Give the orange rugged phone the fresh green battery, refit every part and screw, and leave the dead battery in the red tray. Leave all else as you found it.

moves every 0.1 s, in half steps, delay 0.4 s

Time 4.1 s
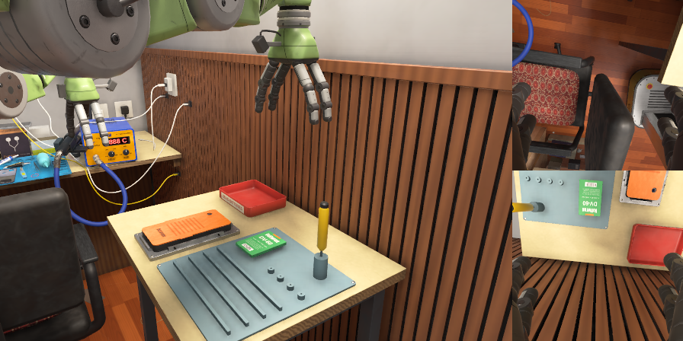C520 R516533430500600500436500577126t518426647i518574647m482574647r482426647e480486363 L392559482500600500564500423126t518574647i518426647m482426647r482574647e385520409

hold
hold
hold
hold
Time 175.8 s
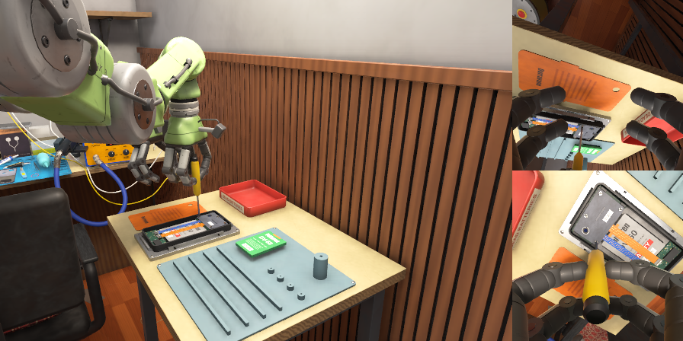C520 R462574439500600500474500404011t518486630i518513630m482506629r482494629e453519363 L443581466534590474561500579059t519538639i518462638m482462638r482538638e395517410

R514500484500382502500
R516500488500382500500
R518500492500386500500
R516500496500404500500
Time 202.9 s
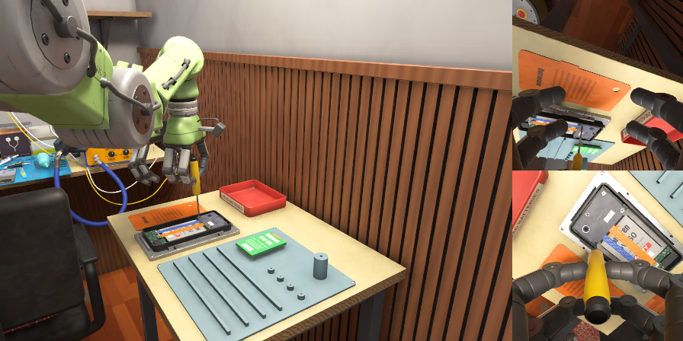C520 R462574439500600500481500402011t518486630i518513630m482506629r482494629e453520362 L443581466534590474561500579059t519538639i518462638m482462638r482538638e395517410

R516500484500382500500
R518500488500384500500
R520500493498388500500
R516500494498404500500
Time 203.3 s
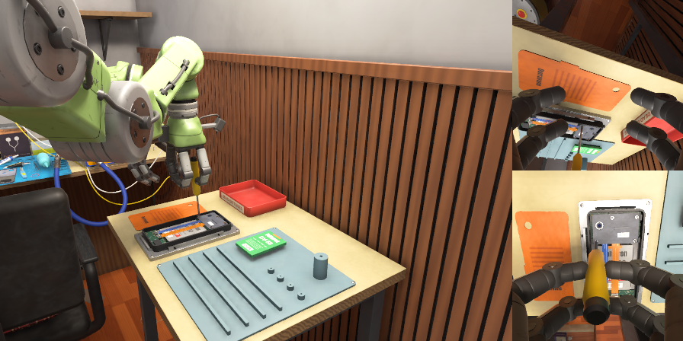C520 R464574434500600500570500428011t518486630i518513630m482506629r482494629e453524358 L443581466534590474561500579059t519538639i518462638m482462638r482538638e395517410

R512498496500430500500
R504498498500470500500
R500496498500504500500
R498494496500512500500
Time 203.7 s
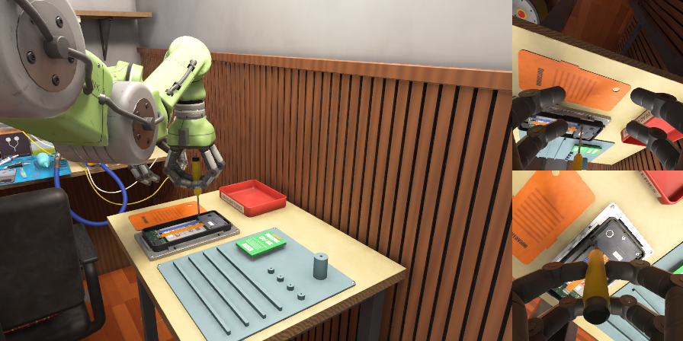C520 R467574433500600500600500492011t518486630i518513630m482506629r482494629e455523358 L443581466534590474561500579059t519538639i518462638m482462638r482538638e395517410

hold
hold
hold
hold
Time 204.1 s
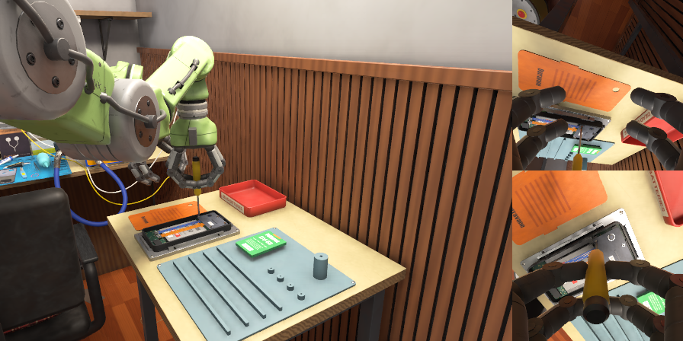C520 R468574433500600500600500509011t518486630i518513630m482506629r482494629e455522358 L443581466534590474561500579059t519538639i518462638m482462638r482538638e395517410

hold
hold
R500496498
hold
R500498498
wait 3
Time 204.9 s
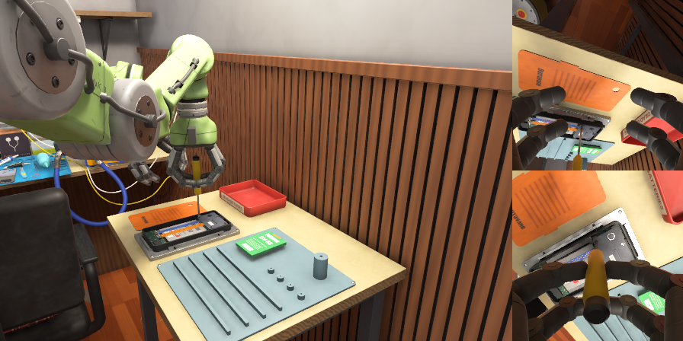C520 R468573433500600500600500508011t518486630i518513630m482506629r482494629e455522358 L443581466534590474561500579059t519538639i518462638m482462638r482538638e395517410

hold
R500498498
R502498498
hold
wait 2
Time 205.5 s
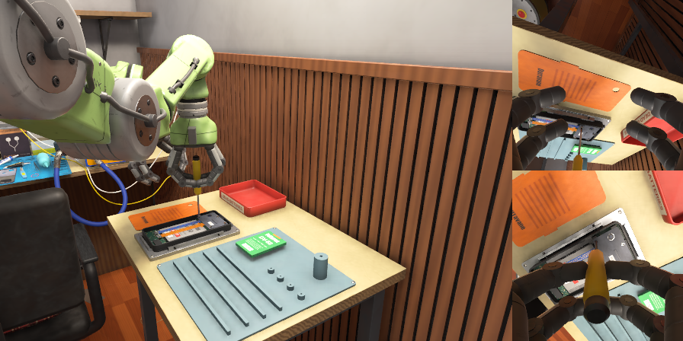C520 R468573433500600500600500508011t518486630i518513630m482506629r482494629e455522358 L443581466534590474561500579059t519538639i518462638m482462638r482538638e395517410

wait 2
R500486496 Lt500496495i500506492m500505492r500495492
R500474496 Lt500488492i500511492m500511492r500489492
R500458498 Lt500488493i500512494m500512494r500489494
R504448494500506500500 Li500510498m500511498r500489498
R527446481500528500500 Li500511500m500511500r500489500
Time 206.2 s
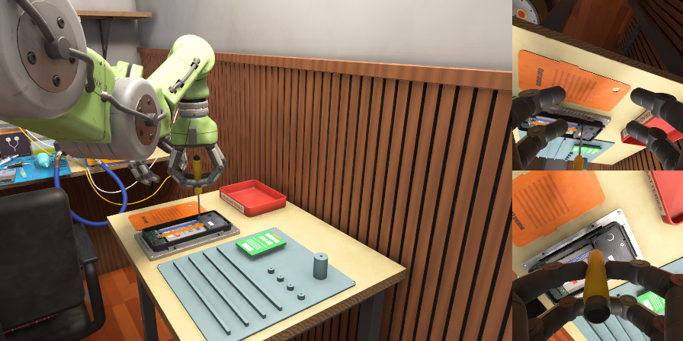C520 R468573433500600499600500508011t518486630i518513630m482506629r482494629e455522358 L443581466534590474561500579059t519538639i518462638m482463638r482537638e395517410

R553450465500552500500 Lt500499500i500512500m500512500r500487500
R569458458500568500500 Lt500498500i500512500m500511500r500488500
R577466456500576500500 L504498494t500494500i500506500m500506500r500494500
R579470458498578500500 L521502477t500489500i500504500m500504500r500496500
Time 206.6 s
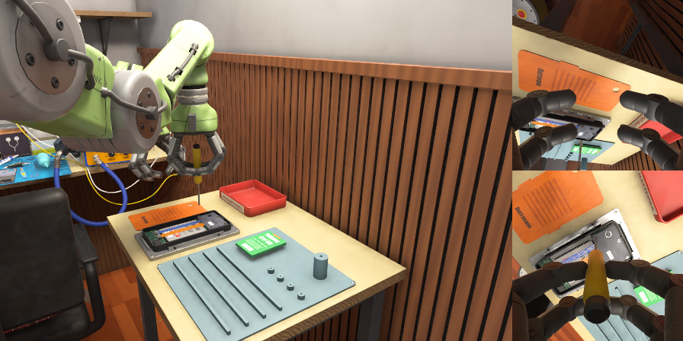C520 R469565433500600500600500507011t518486630i518513630m482506629r482494629e456520359 L443581466534590474561500579035t519526631i518474631m482475631r482526631e395517410

R579468460498576500500 L541506457502498502500t500488500
R579468460500576500500 L560510435504488504500t500500499i500505498m500505498r500495498
R579468462500576500500 L568512422506472508500t500500499i500501499m500501499r500499499
R581468462500578500500 L556512417509446520500t500499500
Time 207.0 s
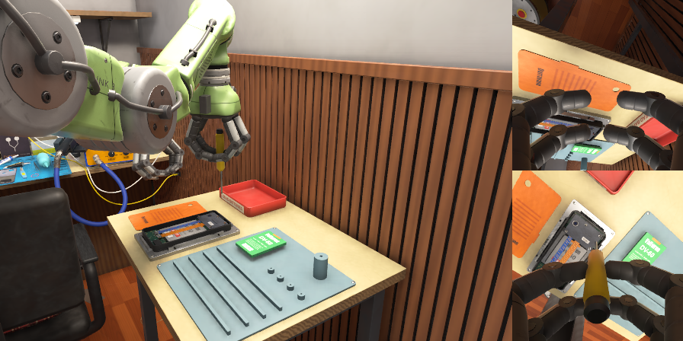C520 R482557426500600500593500462011t518486630i518513630m482506629r482494629e462519355 L444581466534590474561500579020t519523631i518487631m482487631r482513631e395517410

R581468464500578500500 L540508421511424530500t500495499i500504498m500504498r500496498
R583468466498576500500 L532506427509412534500t500498500i500499500m500499500r500501500
R585468468498576498500 L532506431503408536500t500498500i500501500m500501500r500499500
R585470470500574498500 L534508435497408538500i500497501m500498501r500503501
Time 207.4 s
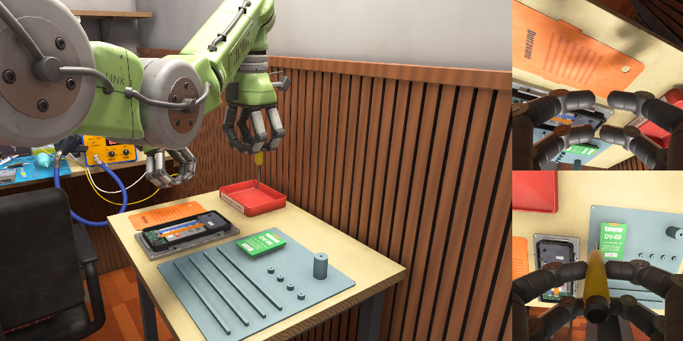C520 R499550418500600500558500418011t518486630i518513630m482506629r482494629e470516352 L455583454532592479553500585010t519516630i518490630m482490630r482510630e397522400

R581474474500568500500 L534508439493412536500
R565478480500554500500 L531508443491434526500
R544482483500538498500 L527508451492460514500
R520488489500520498500 L521510459494480506500
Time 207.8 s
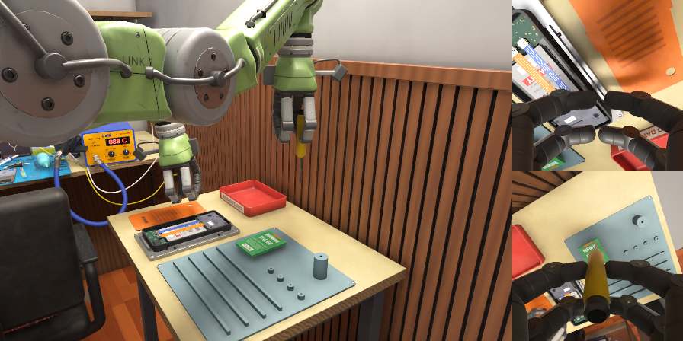C520 R517544411499600500504500400011t518486630i518513630m482506629r482494629e479509351 L462585439514599500496501600006t519513630i518491629m482491630r482509630e396525387

L513512466
L507514480
L500516492
L500510500
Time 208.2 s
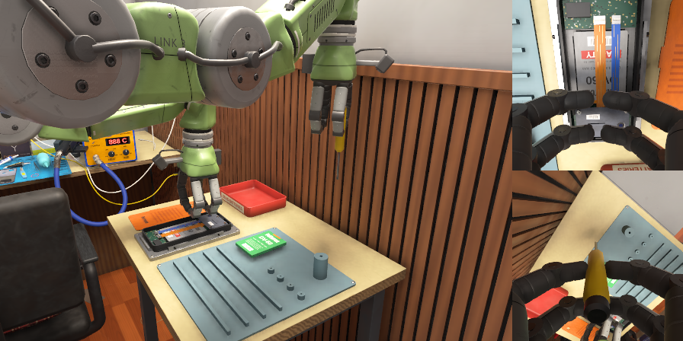C520 R532540407499600500464500407011t518486630i518513630m482506629r482494629e487504350 L469587428495600498449499586007t519512630i518489630m482490630r482511630e406524388

hold
hold
hold
hold
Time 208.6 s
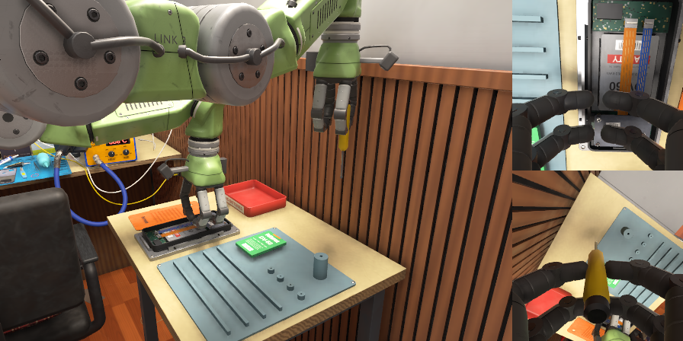C520 R532539407500600500461500408011t518486630i518513630m482506629r482494629e487504350 L471590423494600496447500585007t519512630i518489630m482490630r482511630e407526388

hold
hold
hold
R496498498 L498500500
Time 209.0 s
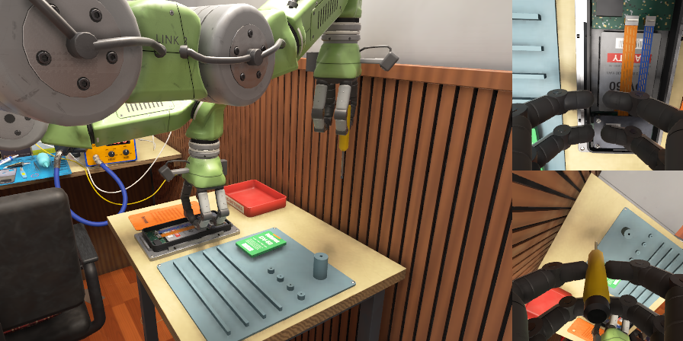C520 R532539407499600500461500408011t518486630i518513630m482506629r482494629e487504350 L471591423494600496447500585007t519512630i518489630m482490630r482511630e407526388

R496498498
hold
hold
L498506500
L498516500
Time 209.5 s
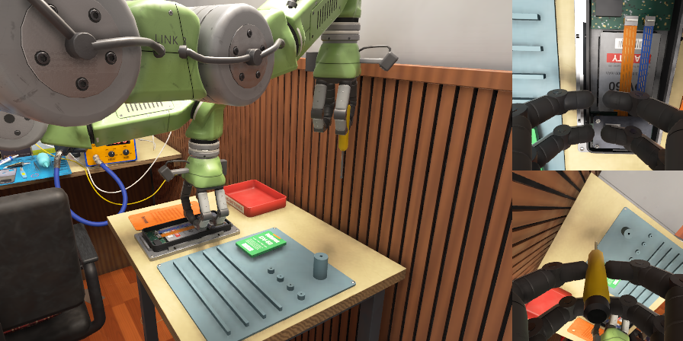C520 R532539407500600500461500408011t518486630i518513630m482506629r482494629e487504350 L471591423494600496447500585007t519512630i518489630m482490630r482511630e407526388

L498516498
L498510498
L498504498
hold
hold
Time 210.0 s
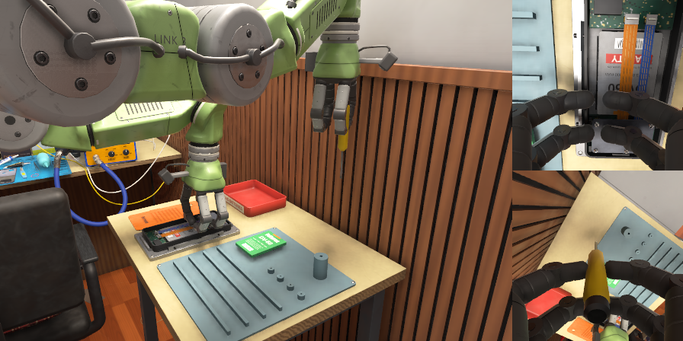C520 R532539407500600500461500408011t518486630i518513630m482506629r482494629e487504350 L471593424494600496447500585007t519512630i518489630m482490630r482511630e407526388

hold
Lt500497500i500502500m500502500r500498500
Lt500495500i500504500m500504500r500495500
Lt500495500
Lt500496500i500504500m500504500r500495500
Lt500499500i500502500m500500501r500499500
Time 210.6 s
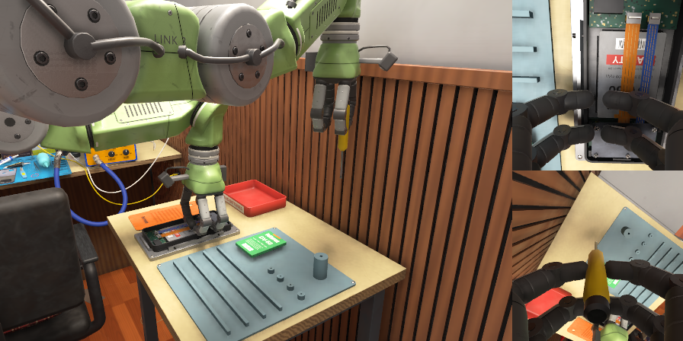C520 R532539407500600500461500408011t518486630i518513630m482506629r482494629e487504350 L471594423494600496447500585006t519511630i518489630m482490630r482511630e407527388

Lt500499499i500503498m500504498r500496497
Lt500496496i500508494m500509494r500491493
Lt500492494i500513491m500514491r500486490
Lt500496497i500507496m500509495r500490494
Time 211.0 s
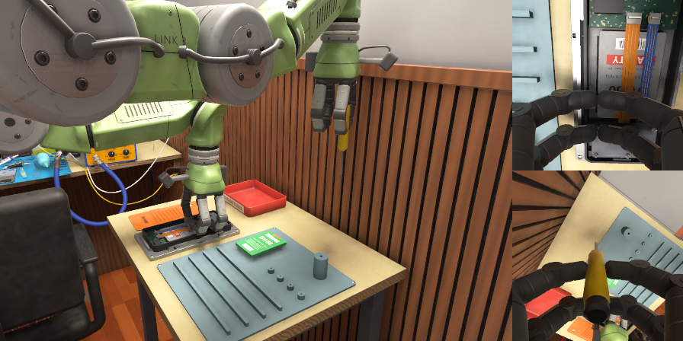C520 R532539407500600500461500408011t518486630i518513630m482506629r482494629e487504350 L471594423494600496447500585000t519506630i518492630m482492631r482508631e407527388

Lt500501500i500500501m500503498r500497498
L498494500t500502500i500499500
L500490498i500499500
L504480494m500503498
L510476484t500496498i500506497m500508496r500493496
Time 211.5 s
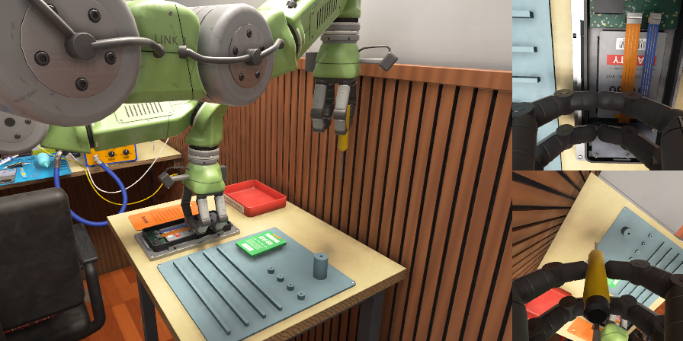C520 R532539407500600500461500408011t518486630i518513630m482506629r482494629e487504350 L471594423494600496447500585000t519506629i518494629m482492630r482508631e407527388

L531486461t500492495i500511493m500512492r500488492
L554496437t500491495i500513492m500513491r500487491
L566502424t500496498i500506497m500508496r500492496
L570502420t500501501i500500501m500501500r500498500
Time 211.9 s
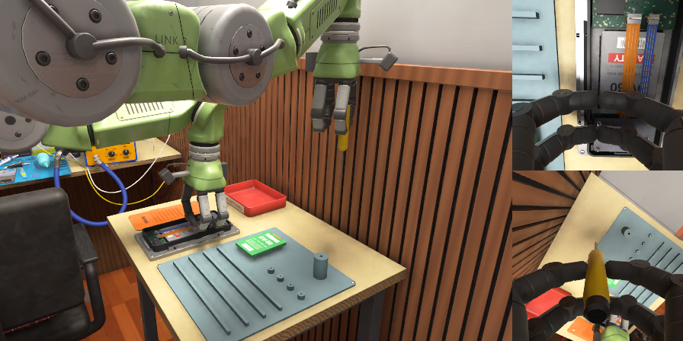C520 R532539407500600500461500408011t518486630i518513630m482506629r482494629e487504350 L472592423494600496447500585000t519508629i518493629m482493630r482507630e407526388

L568502420i500499501r500499500
L564502422t500501500i500499500r500499499
L554500433500500498500m500501499r500499499
L541502449t500498499i500503498m500503498r500497498
